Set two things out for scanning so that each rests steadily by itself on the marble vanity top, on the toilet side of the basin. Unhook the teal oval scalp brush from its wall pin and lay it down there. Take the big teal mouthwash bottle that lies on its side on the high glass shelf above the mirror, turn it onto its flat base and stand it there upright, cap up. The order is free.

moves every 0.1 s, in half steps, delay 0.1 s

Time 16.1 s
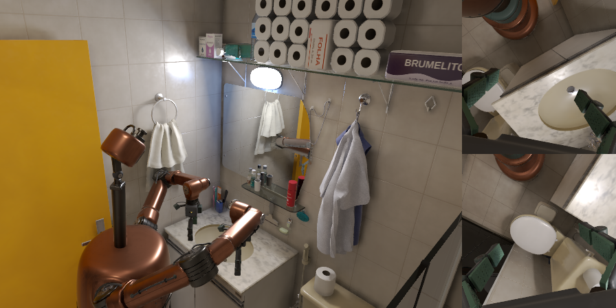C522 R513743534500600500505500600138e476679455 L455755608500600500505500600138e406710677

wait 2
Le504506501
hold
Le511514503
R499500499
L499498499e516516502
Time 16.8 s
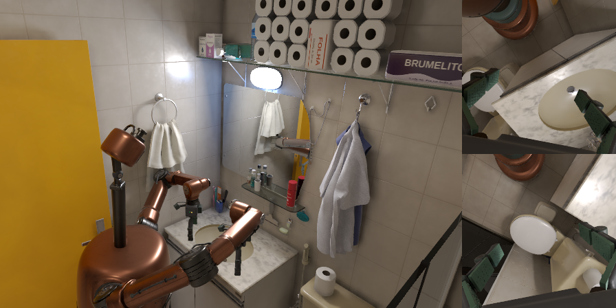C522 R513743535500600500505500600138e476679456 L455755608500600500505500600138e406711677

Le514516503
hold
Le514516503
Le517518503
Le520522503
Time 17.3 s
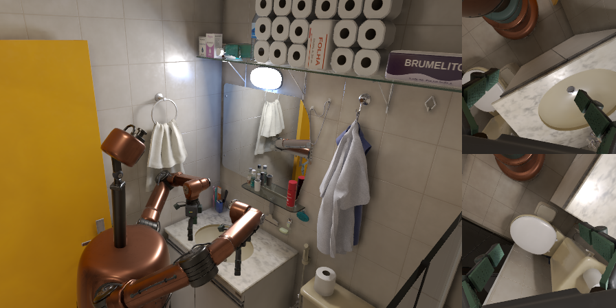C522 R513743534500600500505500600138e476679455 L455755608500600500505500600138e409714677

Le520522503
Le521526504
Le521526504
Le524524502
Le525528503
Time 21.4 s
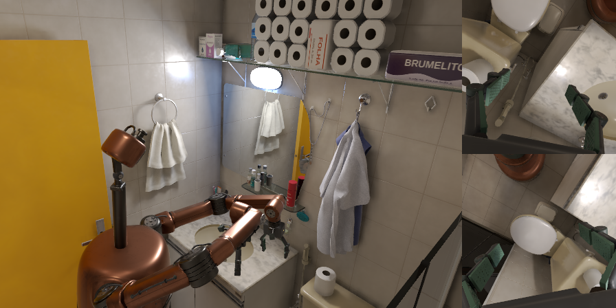C522 R513743534500600499505501600138e476679455 L564764582511599510413504550108e490721626

L543496561550486485500
L539498563550488482500
L533496563550490479500
L528498560550494479500
L524496558548496478500
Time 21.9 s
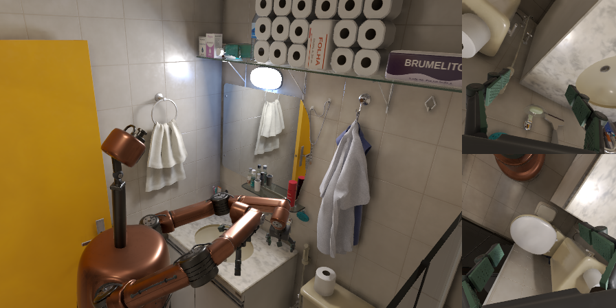C522 R513743534500600500505500600138e476679455 L573764594517589543409497541108e492716617

L521498555547496476500
L518496552545498475500
L515496550545500475500
Re500500500 L514494548545500475500e499486496
L512492544545502472500e497476491
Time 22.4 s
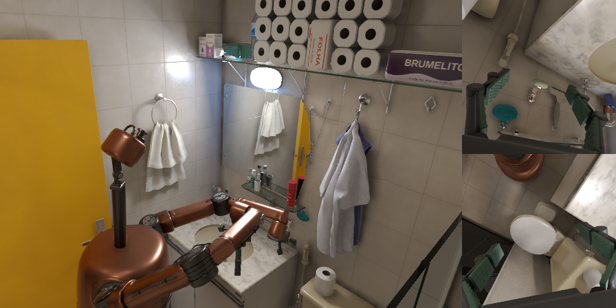C522 R513743534500600500505500600138e476679455 L577764605528567569408499538108e493715617

L512488541545502472500e497468483
L511486540543504472500e499464479
L514484540541508473500e500470480
L517482537541510473500e500470475
L522478540540516475500e500470477
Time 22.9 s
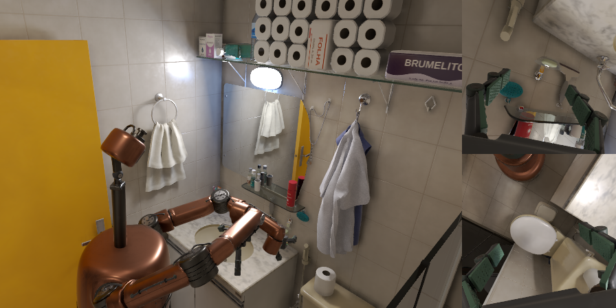C522 R513743534500600500505500600138e476679455 L580762614539537584409504541108e492710614

L529474538538520476500e497472483
L536470543534528480500e491476506
L545472546530534485500e486480525
L552476550526540492500
L555478547520542497500
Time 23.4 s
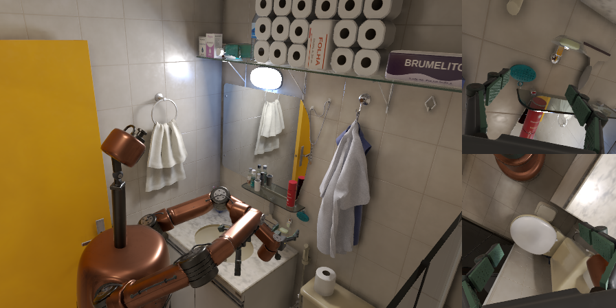C522 R513743534500600500505500600138e476679455 L586757622555507583417506555108e491705613

L546484541513536502500
L538488530507528504500
L522494517503518503500
hold
hold
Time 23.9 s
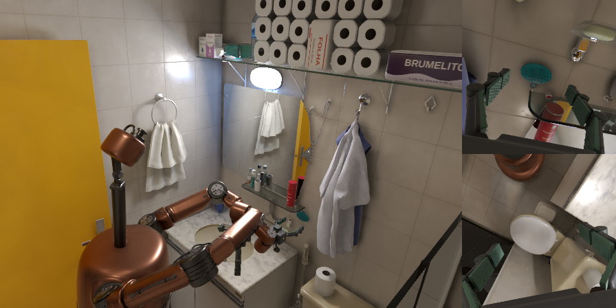C522 R513743534500600500505500600138e476679455 L595754630573500569431500573108e487702621

hold
hold
hold
L515494516500502500495
L535488533500502500492
L555486550
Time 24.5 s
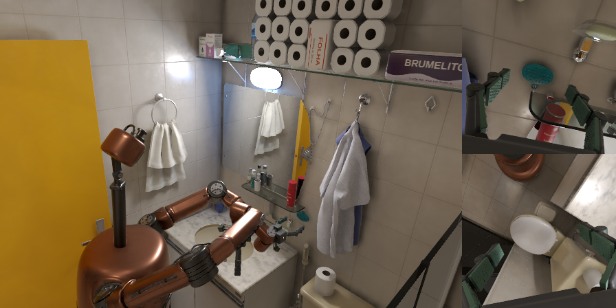C522 R513743534500600500505500600138e476679455 L596754630574500567433500574108e486701622

L565488557500502500500
L560492553
L549492544
L531496529
hold
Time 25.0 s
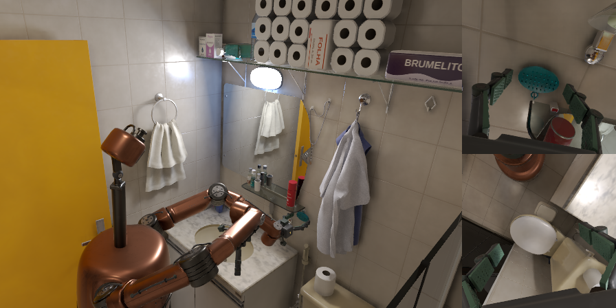C522 R513743534500600500505500600138e476679455 L607752640574500567433500574100e488705622

hold
L500498500500502500460
L500498500500500500460
L500498500500500500460
L500498500500500500460
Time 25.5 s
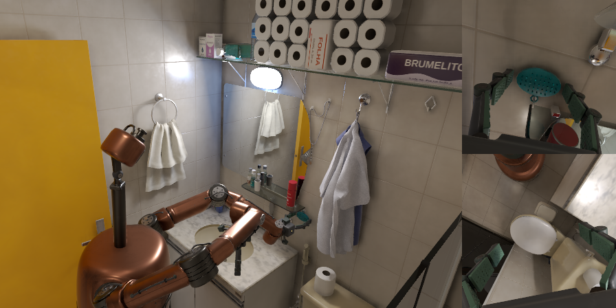C522 R513743534500600500505500600138e476679455 L609752642575500566434500575094e488706622

L499500499500500500460
L499500499500500500490
L499500499500500500490
L499500499500500500490
hold
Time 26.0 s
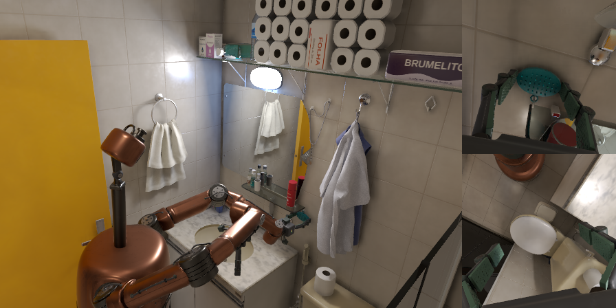C522 R513743534500600500505500600138e476679455 L609751642575500566434500575085e488706622

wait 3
L493496496
L487492490
L480490483
L476488479
L469490474
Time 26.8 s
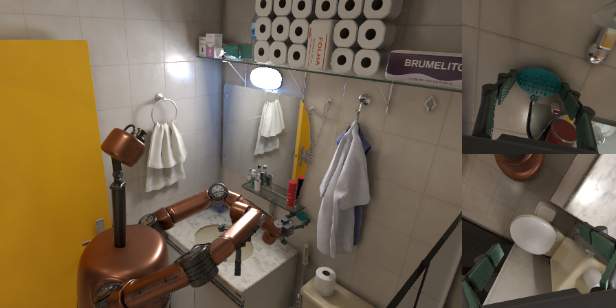C522 R513743534500600500505500600138e476679455 L607751641575500566434500575084e487705623

L463494469
L459498464
L459500464
L469502474
hold
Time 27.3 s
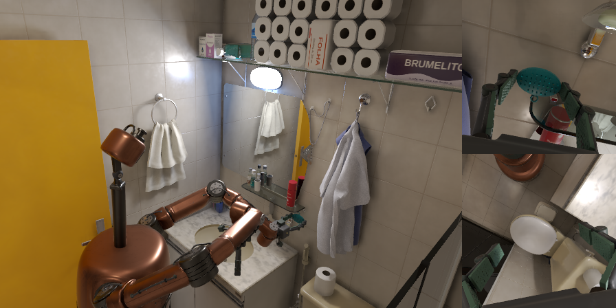C522 R513743534500600500505500600138e476679455 L600750634575500566434500575084e486701624

hold
hold
hold
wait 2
L496498496494500506500
L492500491489500514500
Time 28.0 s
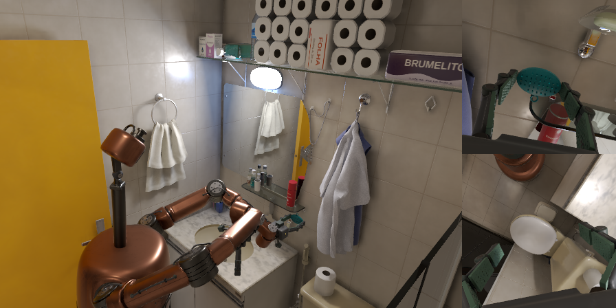C522 R513743534500600500505500600138e476679455 L599750633575500566434500575084e485701623

L483502489479500524500
L475508486473500532500
L468520484469500537500
L461528486467502538500
L453540487464502538500
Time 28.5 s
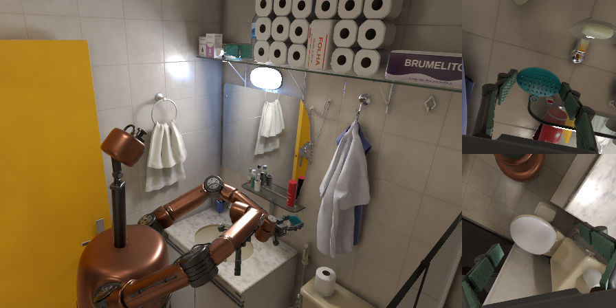C522 R513743534500600500505500600138e476679455 L595752631573520565433500575084e481696627

L448548487463502539500
L445558490464500541500
L441564491464500541500
L441570494464500541500
L439574495464500541500
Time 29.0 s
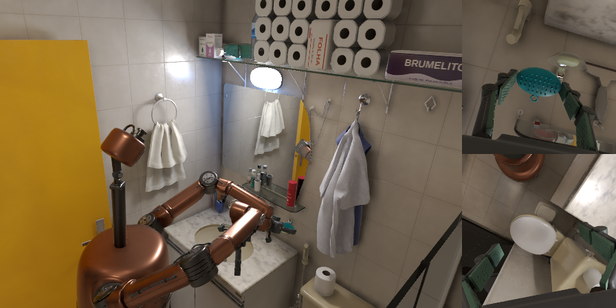C522 R513743534500600500505500600138e476679455 L585762629563553556434500575084e475695636

L438578497464500541500
L439582495466500539500
L442582498466500539500
L445584498466500539500
L448582498463500539500
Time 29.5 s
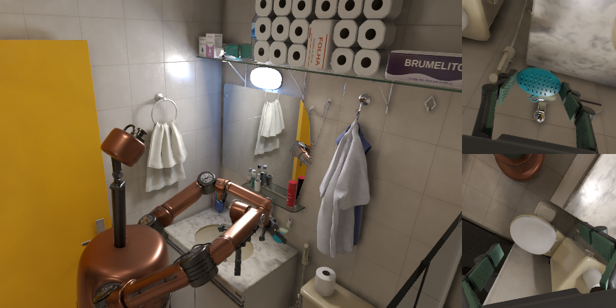C522 R513743534500600500505500600138e476679455 L574777628545580540434500575084e472699643

L451582498463500539500
L459576498463500539500
L465574498466500539500
L473568498466500539500
L480566497467500538500
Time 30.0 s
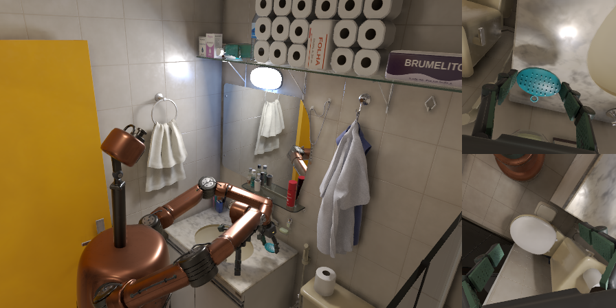C522 R513743534500600500505500600138e476679455 L564793628520596518434500575084e472709647

L487562496470498532500
L492562497476498527500
L496556499
L496550499493500507520e517530489
L499532499
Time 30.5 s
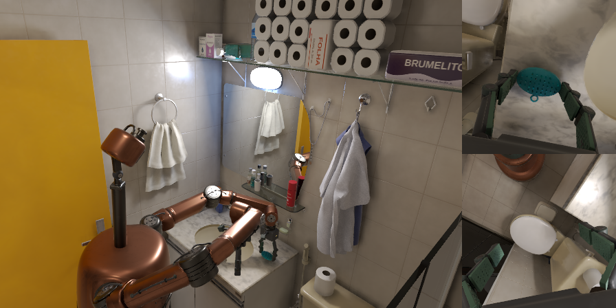C522 R513743534500600500505500600138e476679455 L562806627499600499433499575084e479722643

hold
hold
L500500500500500500500
hold
hold
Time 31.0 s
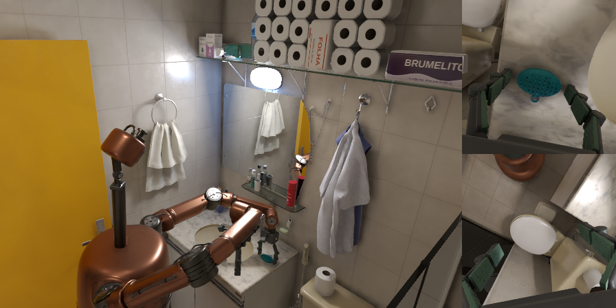C522 R513743534500600500505500600138e476679455 L562810627498600498433500575105e480724643

hold
E500498
E503483
E507454
E513419
E518388
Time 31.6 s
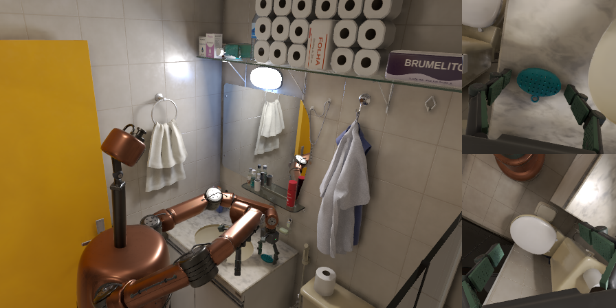C522 R513743534500600500505500600138e476679455 L562810627498600498433500575105e480724643

E521369
E522366
E519379
E515408
E509444
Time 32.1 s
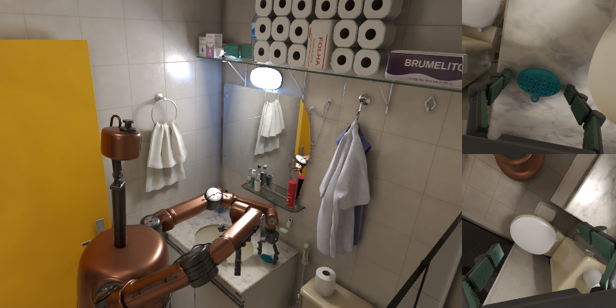C522 R513743534500600500505500600138e476679455 L562810627498600498433500575105e480724643

hold
hold
hold
hold
hold
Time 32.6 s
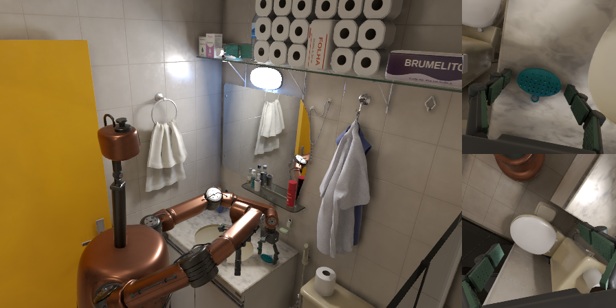C522 R513743534500600500505500600138e476679455 L562810627498600498433500575105e480724643

hold
R500498500
R500492500e504504499 L497492500e497498502
R497482500e509504496 L497482500e497494502
R497468500e512498496 L500468500e494486502
R497454500e510488497 L500454500e494474499
R499444498e507478500 L499442498e495466496
R499434498e506472501 L499432498e493458498
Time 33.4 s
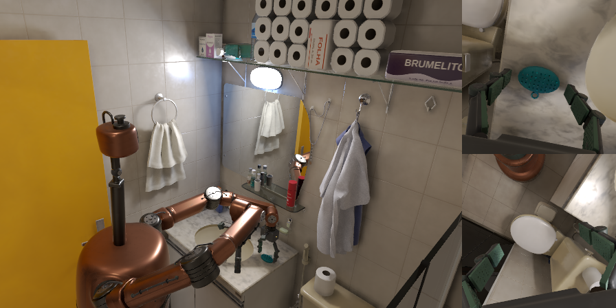C522 R513739535500600500505500600138e478679455 L562806627498600498433500575105e479722643

R499432498e504466502 L499432498e495454496
R499436498e502462503 L499436498e496452495
R500442500e500458503 L499440498e496452495
R499444498e500458503 L500442500e496454495
R500446500e500458503 L500446500e496454495
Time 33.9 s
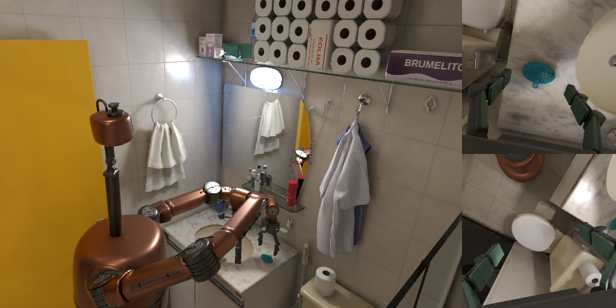C522 R513726534500600500505500600138e478672455 L561793627498600498433500575105e478713642

R500446500e501458502 L500448500e498454494
R500442500e501456502 L499442498e498450494
R499440498e500452503 L499440498e496448495
R499442498e500454503 L499442498e498450497
R499448498e501458502 L500446500e498452497
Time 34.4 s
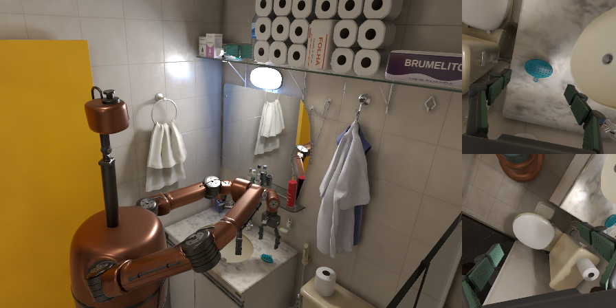C522 R513715534500600500505500600138e478663456 L562782627498600498433500575105e478703641

R500446500e501458502 L500446500e499452496
R500446500e501456502 L500446500e499452496
R500446500e501454502 L500444500e499452496
R499444498e501454502 L499444498e498450497
R499442498e501454502 L500444500e499450498
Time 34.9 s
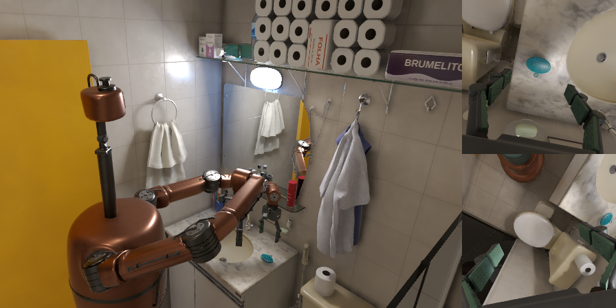C522 R513704534500600500505500600138e479655456 L562771627498600498433500575105e477694640

R500446500e501456502 L500446500e499452498
R500448500e503458500 L500448500e499454498
R500450500e506458501 L499448498e499452498
R499452498e506460498 L499454498e500454497
R499462498e506468498 L499462498e500462497
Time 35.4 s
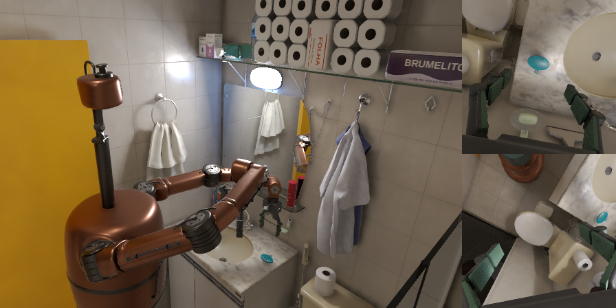C522 R513694535500600500505500600138e479646457 L562761627498600498433500575105e477684639

R499476498e506482501 L499476498
Re504496502
L500494500
R500496500
hold
